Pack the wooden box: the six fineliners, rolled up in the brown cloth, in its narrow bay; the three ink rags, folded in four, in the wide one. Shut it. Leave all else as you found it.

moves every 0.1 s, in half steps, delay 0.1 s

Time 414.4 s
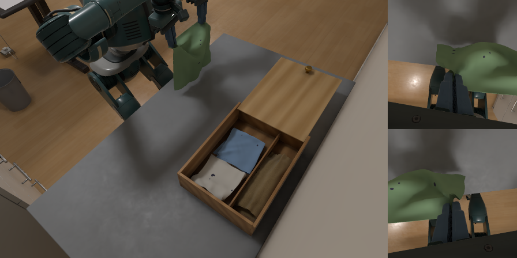C554 R471631436504600505445507417003e418581376 L495630467495600495434493426002e533590535

R522516481 L522516481
R522514481 L522514481499500498500
R523514483 L521514484
R523514483 L523514483
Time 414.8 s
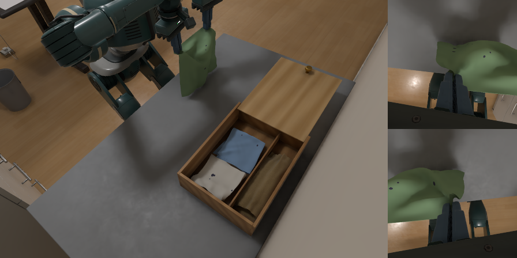C554 R476634432504600506445507417003e420584375 L500634463496600495434493426002e535592533

R522514481 L523514483
R522514481 L523514483
R521516482 L521516484
R520518485 L521520484
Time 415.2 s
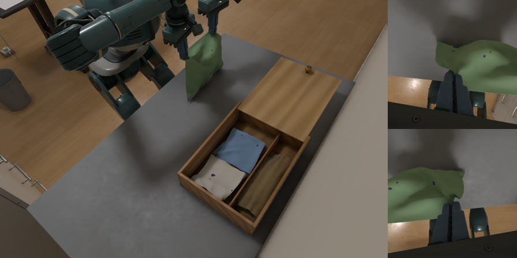C554 R481637428504600506445507417003e422586375 L505637460496600495434493426002e535594531

R520520485 L520520485
R520522485 L518522487
R518522486 L518522487
R518522486 L520522485
